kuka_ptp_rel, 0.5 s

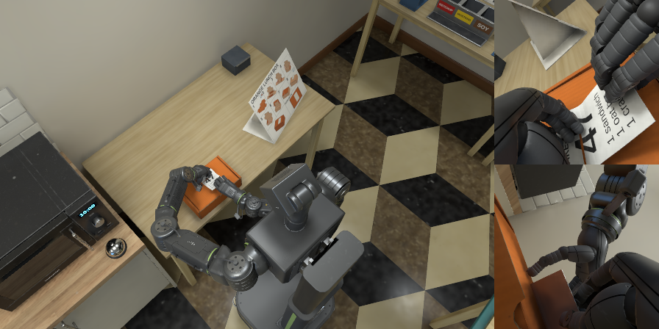R joints -2 12 -43 104 -74 -38 53, 489 -28 891, 81 -18 -56, 57 44 69, 0, tips 15 36 104, 15 51 105, 3 45 105, -11 43 102, -23 44 92. L joints 74 21 -99 69 108 -41 -40, 549 2 875, -6 -1 -100, -24 97 1, 41, tips 13 -12 104, 18 -67 105, 4 -65 104, -10 -67 102, -23 -69 91. Torso joints 781. Base. Camera -175 379 2437, 37 -32 -87, -68 -73 -2

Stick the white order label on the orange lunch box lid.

R: PTP_REL {A1 1.90, A2 0.42, A3 -2.15, A4 1.01, A5 5.53, A6 -5.08, A7 -4.16}
R: GRIP(30.7)
R: SET_thumb({thumb_x -2.9, thumb_y -20.2, thumb_z -1.1})
R: SET_index({index_x 2.1, index_y 3.9, index_z 0.0})
R: SET_middle({middle_x 0.1, middle_y 10.4, middle_z 0.0})
R: SET_ring({ring_x -0.1, ring_y 12.0, ring_z -0.1})
R: SET_little({little_x -0.1, little_y 12.9, little_z 0.1})
L: PTP_REL {A1 0.02, A2 0.09, A3 -0.06, A4 0.20, A5 -0.09, A6 0.10, A7 0.13}
L: GRIP(44.8)
L: SET_middle({middle_x -1.1, middle_y -2.5, middle_z 1.5})
